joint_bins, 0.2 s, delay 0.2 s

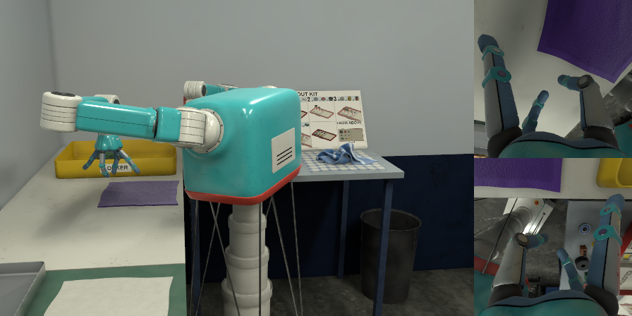R joints 75 52 -54 138 -83 100 22, 290 -163 137, -1 0 -100, -19 -98 0, 24, tips 0 -19 123, 90 0 114, 0 19 123, -92 0 112. L joints 90 63 -77 121 -82 84 -4, 389 202 126, 0 0 -100, 17 -99 0, 25, tips 0 19 123, 92 0 112, 0 -19 123, -96 0 108. Torso joints 379. Base. Camera -632 1341 573, 43 -86 -26, -89 -45 0

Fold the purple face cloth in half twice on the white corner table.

134 114 119 125 122 125 130 50 128 128 128 128 128 128 128 128 128 128 128 128 127 127 126 125 126 126 187 51 128 128 128 128 128 128 128 128 128 128 128 128 128 128 128 128
